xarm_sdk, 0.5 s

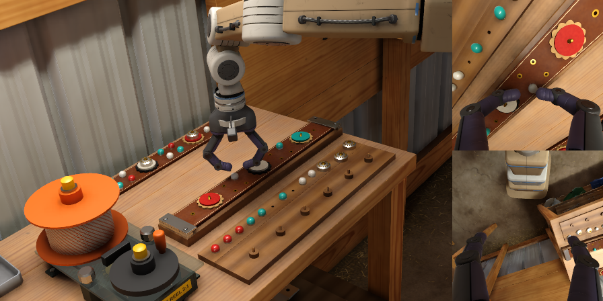R 285 16 304, 0 0 -100, 0 100 0, 126, tips 0 -74 146, 0 74 147. L 410 523 52, 0 0 -100, 34 94 0, 21, tips 0 20 130, 0 -18 130. Base. Camera -618 887 717, 83 -28 -49, -37 -92 -11
right.set_servo_cartesian([284.7, 16.4, 303.6, -179.8, -0.1, -180.0])
right.set_gripper_position(850)
right.move_thumb(0.0, -74.4, 146.1)
right.move_index(0.0, 73.6, 146.7)
left.set_servo_cartesian([409.5, 522.7, 51.7, 179.9, 0.1, 160.1])
left.set_gripper_position(142)
left.move_thumb(0.0, 19.9, 129.7)
left.move_index(0.0, -17.8, 130.1)
base.move(0.0, 0.0, 0.0)

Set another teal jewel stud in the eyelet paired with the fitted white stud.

right.set_servo_cartesian([284.3, 16.1, 303.5, -179.9, -0.2, -180.0])
left.set_servo_cartesian([337.6, 478.7, 52.2, 180.0, 0.0, 160.1])
left.set_gripper_position(167)
left.move_thumb(0.0, 21.1, 129.9)
left.move_index(0.0, -20.3, 130.2)
base.move(-0.1, -0.1, 0.0)
